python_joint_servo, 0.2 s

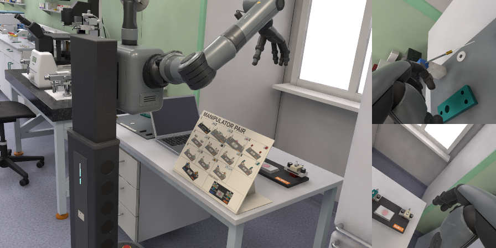R joints 108 142 -75 113 -73 88 -173, 338 -448 531, 0 0 -100, 98 -19 0, 96, tips 17 -13 122, 29 106 123, 6 107 125, -18 107 121. L joints 19 57 -32 70 18 -45 40, 608 580 50, -4 37 -93, -96 -28 -7, 28, tips 17 -16 108, 27 -77 109, 6 -44 74, -13 -40 66. Torso joints 682. Base. Camera -827 -1215 715, 67 67 -31, 72 -69 7
right.servo_j([1.892, 2.479, -1.310, 1.964, -1.276, 1.528, -3.013])
right.gripper.move(0.096)
right.move_thumb(0.017, -0.013, 0.122)
right.move_index(0.029, 0.106, 0.123)
right.move_middle(0.006, 0.107, 0.125)
right.move_ring(-0.018, 0.107, 0.121)
left.servo_j([0.329, 0.994, -0.564, 1.222, 0.321, -0.783, 0.697])
left.gripper.move(0.028)
left.move_thumb(0.017, -0.016, 0.108)
left.move_index(0.027, -0.077, 0.109)
left.move_middle(0.006, -0.044, 0.074)
left.move_ring(-0.013, -0.040, 0.066)
torso.move(0.682)
base.move(0.000, 0.000, 0.000)

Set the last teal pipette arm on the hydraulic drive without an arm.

right.move_index(0.029, 0.106, 0.124)
left.servo_j([0.332, 0.979, -0.569, 1.202, 0.307, -0.771, 0.703])
left.move_index(0.026, -0.077, 0.109)
